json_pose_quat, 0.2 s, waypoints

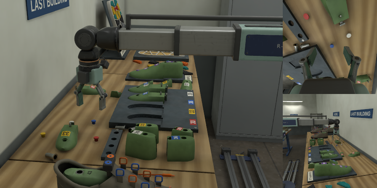R 811 -42 81, -1 -1 -100, 95 -33 -1, 76. Camera 547 1041 517, 8 -94 -34, -100 -9 2
{"arm": {"position": [0.811, -0.042, 0.081], "rotation": [0.001, 0.814, 0.581, -0.007], "gripper": 0.076}}

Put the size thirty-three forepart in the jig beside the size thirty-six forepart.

{"arm": {"position": [0.843, 0.026, 0.079], "rotation": [0.001, 0.719, 0.695, -0.002]}}
